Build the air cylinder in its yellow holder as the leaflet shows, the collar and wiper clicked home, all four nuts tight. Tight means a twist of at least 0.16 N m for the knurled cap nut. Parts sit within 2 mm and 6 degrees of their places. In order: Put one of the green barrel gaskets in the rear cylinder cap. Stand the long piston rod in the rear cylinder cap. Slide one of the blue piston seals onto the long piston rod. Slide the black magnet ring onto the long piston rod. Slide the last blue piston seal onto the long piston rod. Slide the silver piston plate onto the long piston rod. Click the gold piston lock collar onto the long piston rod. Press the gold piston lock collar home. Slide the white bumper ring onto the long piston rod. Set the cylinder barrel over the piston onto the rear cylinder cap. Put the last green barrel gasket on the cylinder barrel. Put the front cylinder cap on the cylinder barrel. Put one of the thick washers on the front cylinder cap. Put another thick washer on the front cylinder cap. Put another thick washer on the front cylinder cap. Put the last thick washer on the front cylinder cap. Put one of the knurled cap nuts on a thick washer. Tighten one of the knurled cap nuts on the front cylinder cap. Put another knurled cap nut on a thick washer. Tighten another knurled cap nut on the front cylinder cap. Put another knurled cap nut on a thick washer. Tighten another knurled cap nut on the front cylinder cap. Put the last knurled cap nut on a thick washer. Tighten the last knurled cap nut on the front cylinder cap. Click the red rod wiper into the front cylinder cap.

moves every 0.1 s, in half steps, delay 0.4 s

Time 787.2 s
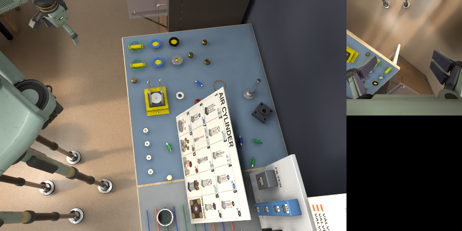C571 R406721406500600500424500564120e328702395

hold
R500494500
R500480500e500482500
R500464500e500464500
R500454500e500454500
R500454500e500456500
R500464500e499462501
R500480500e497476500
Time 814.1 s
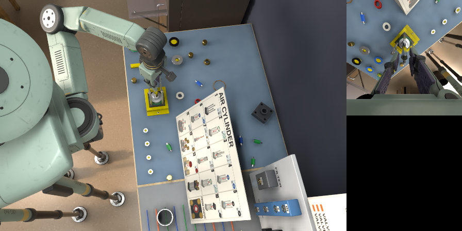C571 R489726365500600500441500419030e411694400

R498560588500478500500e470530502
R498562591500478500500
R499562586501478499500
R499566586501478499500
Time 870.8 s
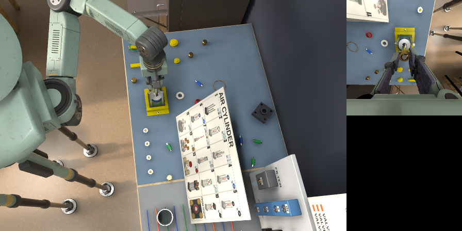C571 R489732363500600501401500485024e418689416

hold
hold
hold
hold
hold
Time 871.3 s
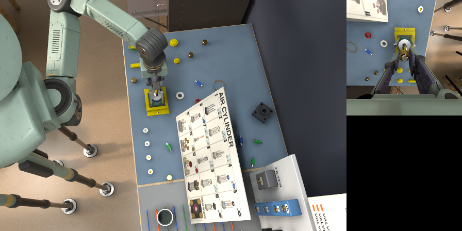C571 R489733363500600500401500485026e418689416

hold
hold
R489498497
R479498496
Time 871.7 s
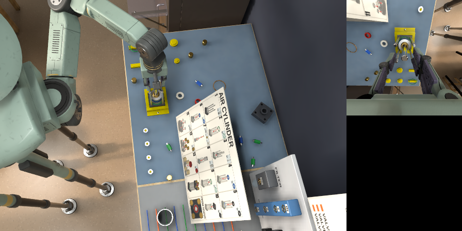C571 R489733363500600500401500485042e418689416

R483502497
R494510500
R500536500
R500560500
R500570500
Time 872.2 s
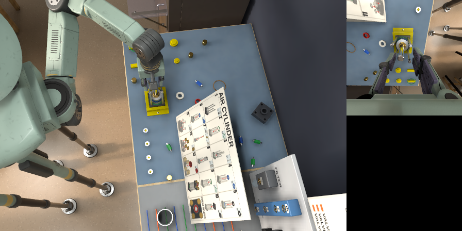C571 R487733363501600501401501485042e416689416

R500568500
R500554500
R500536500
R499526501
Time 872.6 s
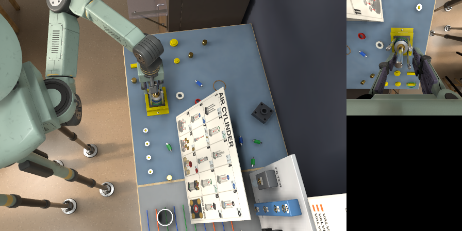C571 R487745363500600500401500485042e416694418

R500522500
hold
R499508499
hold
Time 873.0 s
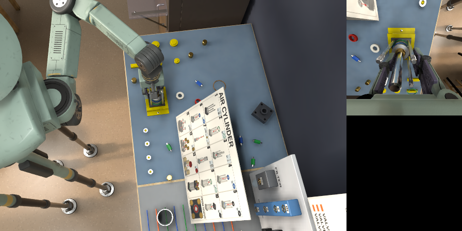C571 R487752363500600501401500485042e417698419

hold
R499482499
R499456499
R499424499
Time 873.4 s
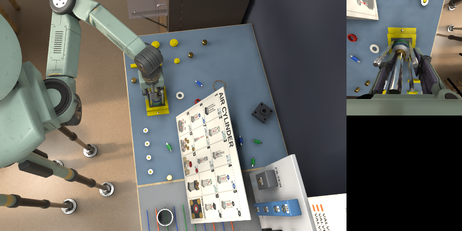C571 R487753363501600501401501485042e416698419

R500406500
R500402500
R504408501499500501508
R533434507e523466483
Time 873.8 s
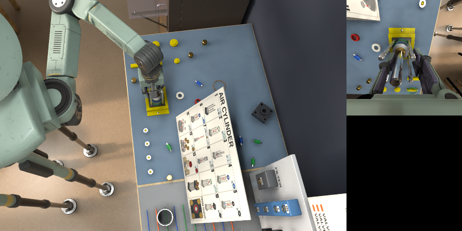C571 R487744363501600501401501485042e416695418

R565464514
R588496519
R593518522500502500500
R584548521
